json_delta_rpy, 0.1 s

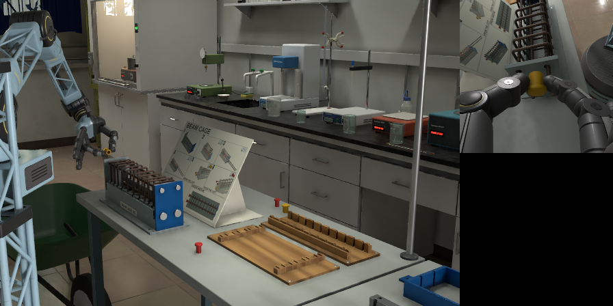R 716 -52 165, -55 -65 -52, -60 74 -29, 15, tips 0 -20 176, 30 112 167, 0 18 178, -30 111 168. Base. Camera -1214 -828 621, 96 16 -23, 16 -99 0

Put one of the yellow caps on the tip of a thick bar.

{"arm": {"position": {"x": 1.8, "y": 6.2, "z": -24.2}, "rotation": {"roll": 0.9, "pitch": 2.5, "yaw": 0.8}, "grip": 0.00}}
